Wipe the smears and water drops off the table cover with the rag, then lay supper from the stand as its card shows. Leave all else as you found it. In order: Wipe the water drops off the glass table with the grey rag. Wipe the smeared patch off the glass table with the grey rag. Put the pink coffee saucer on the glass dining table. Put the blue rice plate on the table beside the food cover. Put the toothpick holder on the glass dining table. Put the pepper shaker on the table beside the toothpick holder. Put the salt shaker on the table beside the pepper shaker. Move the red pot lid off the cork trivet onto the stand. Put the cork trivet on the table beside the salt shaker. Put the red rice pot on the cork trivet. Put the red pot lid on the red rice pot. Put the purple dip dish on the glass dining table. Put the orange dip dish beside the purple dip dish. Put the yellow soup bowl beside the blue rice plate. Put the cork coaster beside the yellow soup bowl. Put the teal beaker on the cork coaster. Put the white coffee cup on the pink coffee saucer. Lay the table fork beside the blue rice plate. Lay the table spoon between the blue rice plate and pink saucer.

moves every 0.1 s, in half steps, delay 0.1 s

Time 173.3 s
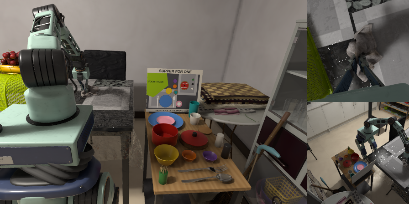C524 R385616545496593535599500510007e392501450

R511504394
R511504394
R513502398
R513474414
R514444431
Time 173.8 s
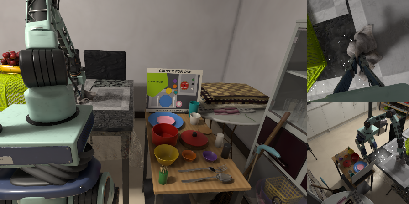C524 R387616521496593535599500510007e394483440

R530444431488500498500
R553466422479500498500
R567486418476500498500
R571496413476500498500e528474482
R572500412474500497500
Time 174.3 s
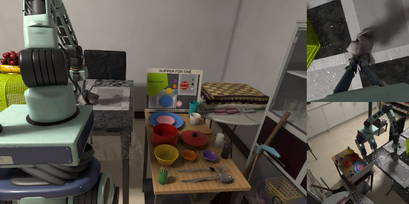C524 R398606500497597524599500510007e401468430

R572500412474500497500
R573500413474500497500
R572502412474500497500
R567510418474500497500
R562520427477500496500
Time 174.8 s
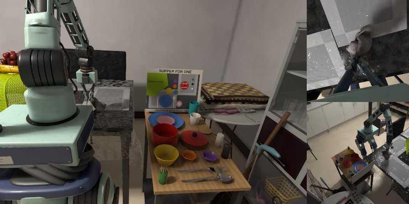C524 R419606475499600500599501510007e409463427

R540536453484500497500
R515548479
R503544497
R500530500
R500514500
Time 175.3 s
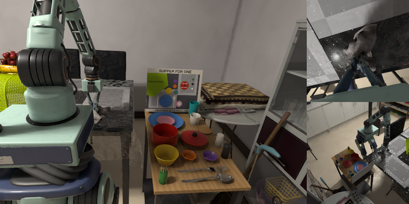C524 R426616466501600491599500510007e412468434

hold
hold
R471506497
R441506495
R417504490
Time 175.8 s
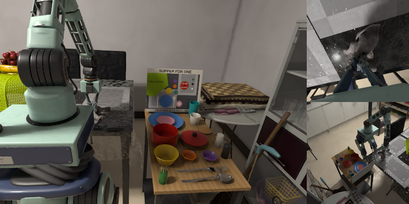C524 R422617466501600492599500510007e411469434

R408504485
R418502470
R440502457
R498502465
R556502480
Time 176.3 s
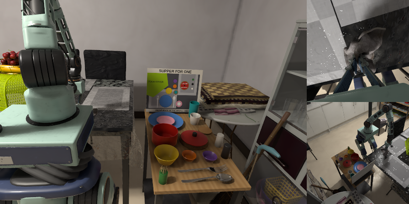C524 R403617459501600492599500510007e399468429

R589502494e550496516
R595502499
R576502481
R548502459
R488500458
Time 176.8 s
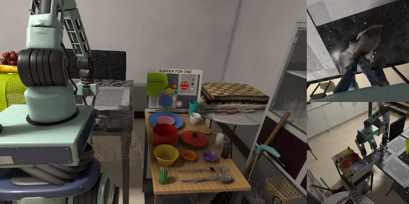C524 R424617456500600492599501510007e412466431

R434500473
R406502484
R409502484
R446502465
R490500450
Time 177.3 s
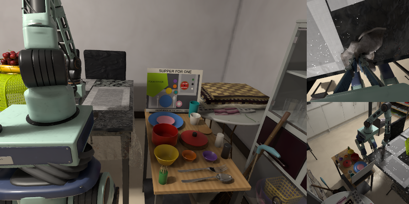C524 R406617449501600492599500510007e402465426

R540500465
R579502493
R596500507
R593490511
R569456508
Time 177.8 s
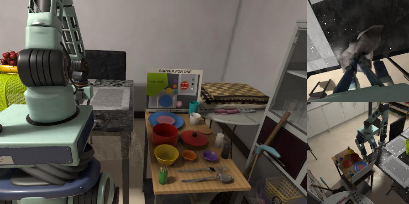C524 R422617444500600491599501510007e412463427

R542422509
R536416525501500498500
R543430552504500498500
R552456575506500500500
R556476586506500500500
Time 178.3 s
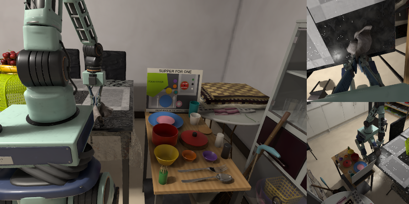C524 R436599452500600494599501510007e419454415

R556486589506500500500e510518537
R551486582508500499500
R541488566
R529492546506500500500
R513498524
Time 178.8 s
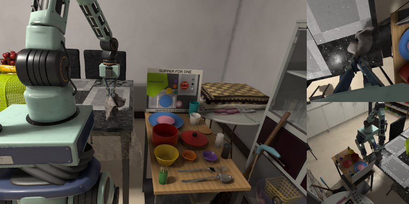C524 R449595473500600499599501510007e423458422

hold
hold
hold
R500498500
hold
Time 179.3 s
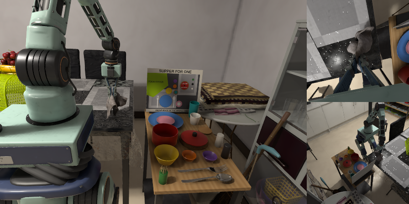C524 R450595475500600500600500510007e424459423

R500500500
hold
hold
hold
hold
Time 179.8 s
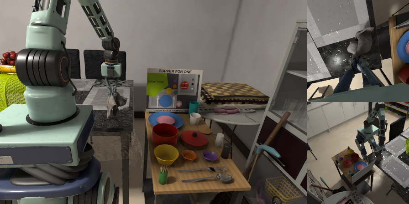C524 R450595475500600500599500510007e424459423

hold
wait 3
R500520500
R500542500
R500552500
R500552500
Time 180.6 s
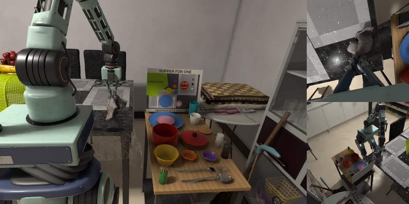C524 R450599475500600500599500510007e425461426

R501552498
R500554500
R500546500
R500536500500500500540
R500520500500500500540
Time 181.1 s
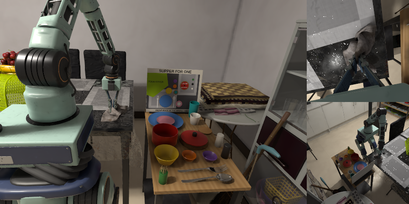C524 R450614475500600500599500510007e427468435

R500508500501498498540
R500502500501498498540
R500500500500500500540
R500500500500500500536
hold
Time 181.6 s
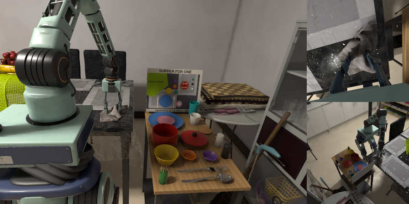C524 R450616475500600500599500511065e428470437

hold
hold
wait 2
R500472500
R503442500
R513428498
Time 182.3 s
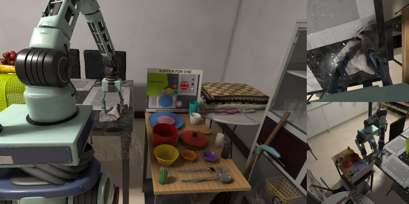C524 R450614475500600500599500511080e427469436

R532436496
R563460493499502502500
R591484491499502502540
R607498488e549512510
R606502490
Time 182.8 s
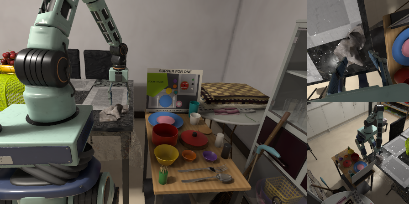C524 R460600473500600500599500510080e432462428

R603504490
R607508488
R605512487
R603514487
R604516488
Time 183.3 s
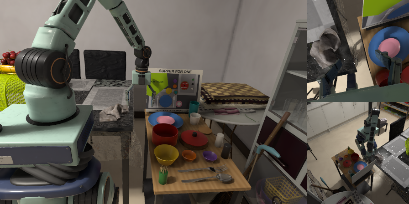C524 R492602470499600500599501510120e448468431

R603518490
R598518489501502498500
R590518489
R570516491
R551512496
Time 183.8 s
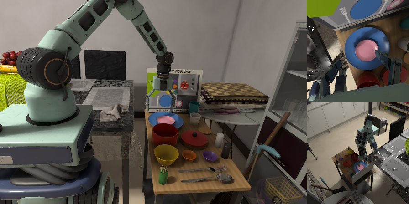C524 R519606466499600500600501509120e465477432

R527504499
R508500499
hold
hold
hold
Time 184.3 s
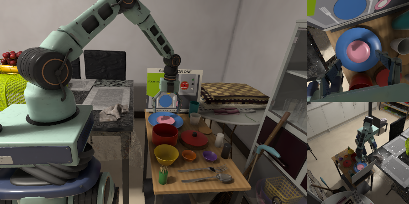C524 R526608466500600500600500509120e469481432

hold
hold
R503520500
R503538500e508526515
R503544500
R500538500
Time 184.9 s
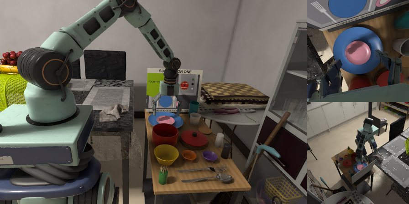C524 R526613466500600500600500509120e470483434

R500534500
R500530500
R500520500
hold
hold
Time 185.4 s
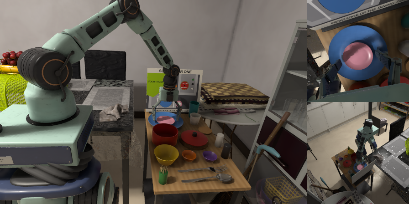C524 R527621466500600500600500509120e472488436

R500498500500500500468
hold
hold
hold
hold
hold
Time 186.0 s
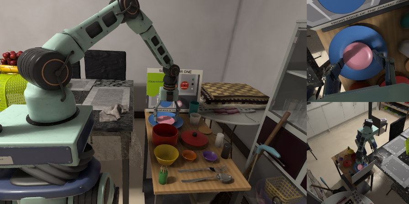C524 R526620466500600500600500509102e472488436

R500498500
R500478500
R500454500
R500446500
R498454499
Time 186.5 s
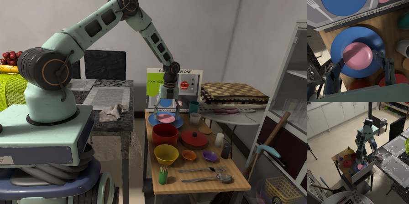C524 R527615466500600500600500509102e471485434

R500474500
hold
hold
hold
hold
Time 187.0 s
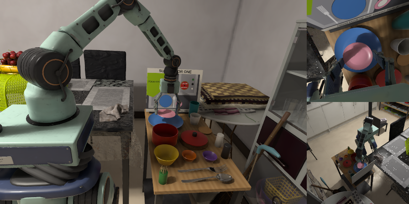C524 R526609466500600500600500509102e469482433

R493472499
R479448498
R444450492500498500500
R411472488
R395482488499498502500
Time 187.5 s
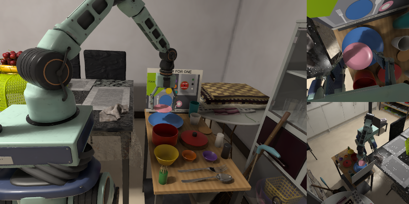C524 R518601465500600501599500510102e464475430

R391484487499496502500
R389484485
R389486485499496502500e434462479
R392488485
R391490487499498502500
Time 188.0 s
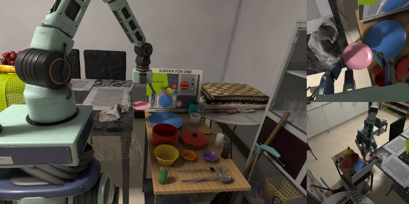C524 R488597461500600501599500513102e446462423

R392494485499496502500
R391496487
R391500487499498502500
R391502487499496502500
R392504485
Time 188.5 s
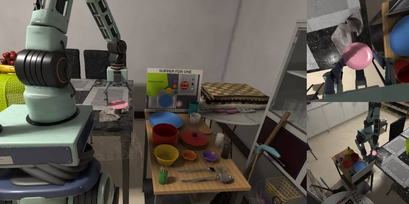C524 R458596457500600500599500515102e431455416

R392506485500498500500
R391508487500496500500
R391510487
R394512486499496502500
R397516486
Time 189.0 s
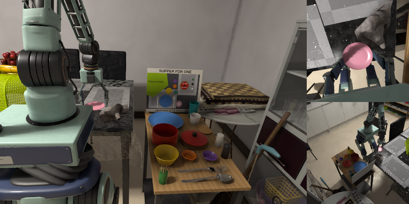C524 R428598454501600500598499518102e419452411

R412526489
R434540491500498503500
R460554495
R483562499
R497556500
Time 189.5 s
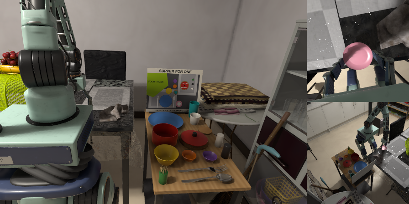C524 R410609451500600500598500520102e408457417

R502542501
R500530500
R500524500500500500518
hold
R500504500
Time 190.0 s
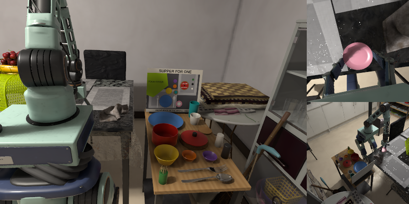C524 R410619452500600499598500520105e409464428

hold
hold
hold
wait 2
R500470500
R504440501501500498500
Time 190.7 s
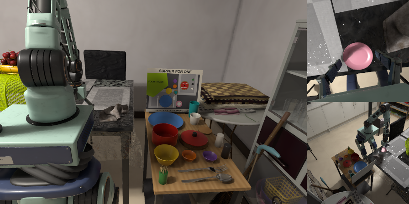C524 R410618451500600499598500520120e409465428

R527428505502502491500
R553436511501504483500
R580448517502508476500e462484452
R598458520505510470460e455496470
R607462522506510465460e453506484
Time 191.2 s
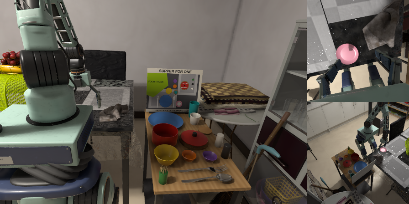C524 R423602454512599502598487516120e405456412

R608464523504510464460e451514496
R608466523504510464460
R610470522505510463460
R611472523504510461460
R611476523501510462460
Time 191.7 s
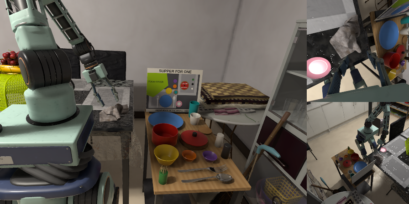C524 R452593459542591503590458506062e394459412

R611478523500510463465
R613482522501510462500
R614486523501510462500
R607494522501510462500
R590516518500508469500
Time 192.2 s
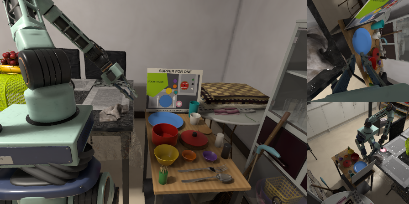C524 R481588465569572497572431498020e381476427

R568540513501506477500
R543564508502502486500
R521580502
R507574501
R502556501
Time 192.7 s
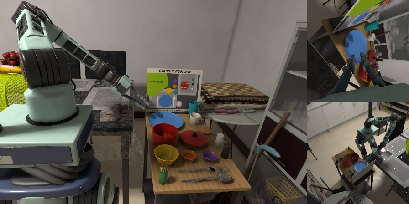C524 R494603468579562494561421496020e377502443

R500532500
hold
hold
hold
hold
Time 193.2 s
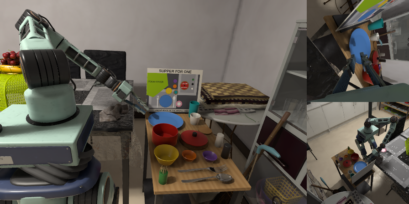C524 R494608468579562494561421496020e377509445

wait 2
R482500506
R468498510
R475498508
R490500502
hold
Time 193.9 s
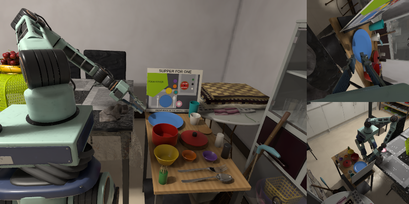C524 R490608469579562495562421496020e374508443

R500500500
hold
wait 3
R506520500
R510540498
R514546499
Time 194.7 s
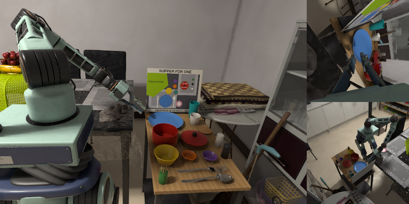C524 R490610469578562495562421496020e375510444

R516536500
R520524498
R521512497
R523504498
R523500498
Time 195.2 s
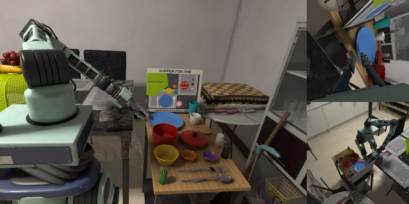C524 R495618469579562494561421496020e378518448

R516500500
hold
hold
R500500500500500500480
hold
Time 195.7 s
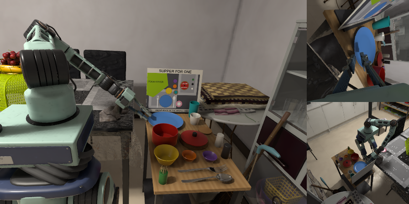C524 R498618468578562494562421496020e380518450

hold
hold
hold
hold
R500496500
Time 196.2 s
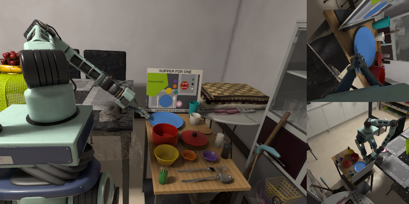C524 R498618468578562494562421496000e380518450

R500476500
R500454500
R497442500
R498440499
R500446500
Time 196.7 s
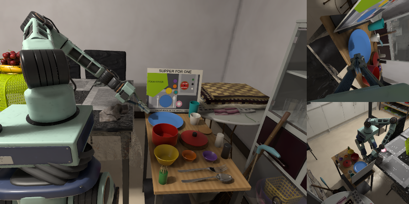C524 R498608469578562495562422496000e380510448

R502456501
R500476500
hold
hold
hold
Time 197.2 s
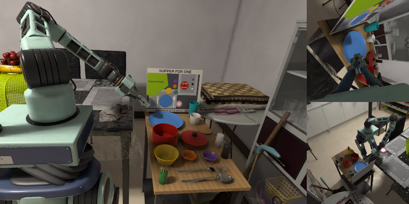C524 R498601468578562494562421496000e380502445

R494518500500500500520
R486536501
R486544501
R489544501
R496546499
